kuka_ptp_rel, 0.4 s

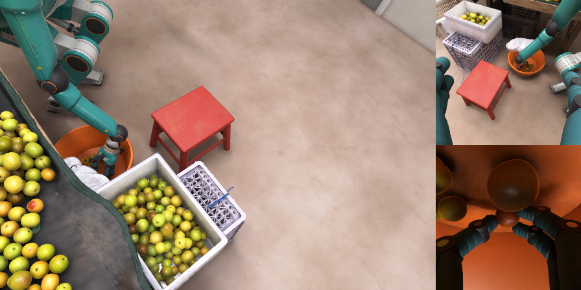R joints 41 17 5 44 -13 -66 46, 240 -436 33, -37 -43 -82, 82 -57 -7, 18, tips 0 -20 145, 12 17 147, -12 12 146. L joints 96 53 -16 96 -64 91 -138, 539 51 739, -27 -81 -52, -94 34 -5, 126, tips 0 75 145, 12 -74 147, -12 -74 147. Torso joints 109. Camera 625 -918 1241, 8 50 -86, 99 7 14

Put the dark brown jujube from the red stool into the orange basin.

R: PTP_REL {A1 0.02, A2 0.01, A3 0.00, A4 -0.12, A5 0.00, A6 0.09, A7 0.02}
R: GRIP(17.1)
R: SET_thumb({thumb_x 0.0, thumb_y -9.4, thumb_z 2.9})
R: SET_index({index_x 0.0, index_y 8.9, index_z 2.7})
R: SET_middle({middle_x 0.0, middle_y 5.3, middle_z 1.6})
